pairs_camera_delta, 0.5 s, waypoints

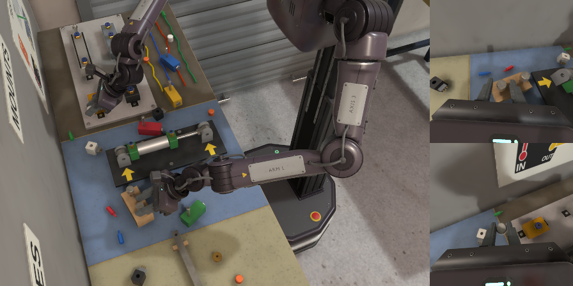R -386 -107 1381, -68 44 59, -2 -81 58, 22. L -207 173 1237, -78 42 47, -9 -81 58, 37. Base. Camera 1189, 1 -58 -81

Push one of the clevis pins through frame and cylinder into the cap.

R: position x=+0 y=+0 z=+0 rotation rx=+0.3 ry=-0.2 rz=+0.1 grip=-22 | L: position x=+0 y=+0 z=+0 rotation rx=-0.1 ry=-0.1 rz=+0.0 grip=-37 | base forward=-1 left=+0 turn_left=+0.0
